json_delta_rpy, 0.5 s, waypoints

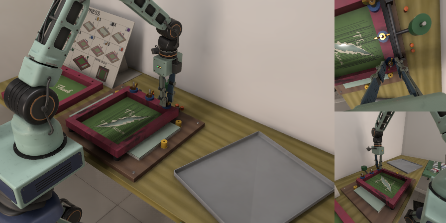R 522 -81 904, 0 0 -100, 100 -2 0, 32. Base. Camera -386 -770 1621, 66 50 -56, 62 -79 3

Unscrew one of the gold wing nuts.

{"arm": {"position": {"x": -16.1, "y": 7.6, "z": 30.8}, "rotation": {"roll": 0.0, "pitch": -0.1, "yaw": 0.1}, "grip": 0.01}, "base": {"forward": -0.1, "left": 0.2, "turn_left": 0.0}}
